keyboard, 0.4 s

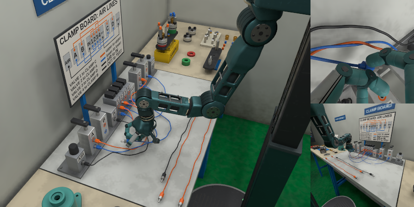R -107 926 849, -54 83 -11, -83 -55 -11, 24, tips 0 29 106, 13 8 135, -14 8 136. Base. Camera 973, 0 64 77, 100 0 0

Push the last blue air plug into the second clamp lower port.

> a37 r3 w31 e16 l4 x15
